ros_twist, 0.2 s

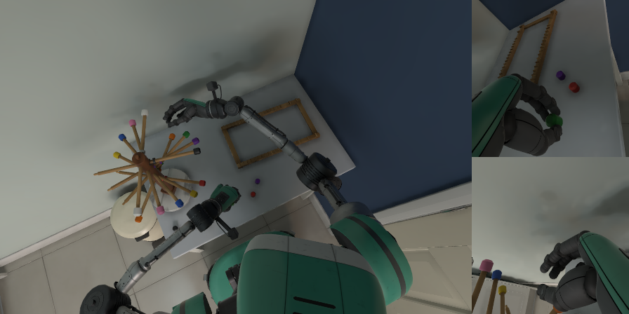R 655 82 258, -17 97 -17, 94 11 -32, 14, tips 15 32 125, 24 61 126, 6 61 125, -10 40 66, -21 39 59. L 351 7 89, -2 -5 -100, -49 87 -3, 10, tips 15 -35 123, 23 -60 125, 6 -60 124, -10 -43 56, -22 -42 51. Base. Camera 175 61 1079, 31 -14 -94, -43 -90 -1

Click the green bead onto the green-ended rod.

right_twist: {linear: {x: -0.158, y: -0.090, z: 0.033}, angular: {x: 0.28, y: 0.08, z: 0.09}}
right_gripper: {position: 0.014}
right_thumb: {thumb_x: 0.000, thumb_y: 0.000, thumb_z: 0.000}
right_index: {index_x: 0.000, index_y: 0.000, index_z: 0.000}
right_middle: {middle_x: 0.000, middle_y: 0.000, middle_z: 0.000}
right_ring: {ring_x: 0.000, ring_y: 0.000, ring_z: 0.000}
right_little: {little_x: 0.000, little_y: 0.000, little_z: 0.000}
left_twist: {linear: {x: 0.028, y: -0.055, z: 0.229}, angular: {x: -0.25, y: 0.10, z: 0.10}}
left_gripper: {position: 0.000}
left_thumb: {thumb_x: 0.000, thumb_y: 0.008, thumb_z: 0.004}
left_index: {index_x: 0.000, index_y: 0.000, index_z: 0.000}
left_middle: {middle_x: 0.000, middle_y: 0.000, middle_z: 0.000}
left_ring: {ring_x: 0.000, ring_y: 0.000, ring_z: 0.000}
left_little: {little_x: 0.000, little_y: 0.000, little_z: 0.000}
cmd_vel: {linear: {x: 0.000, y: 0.000}, angular: {z: 0.00}}
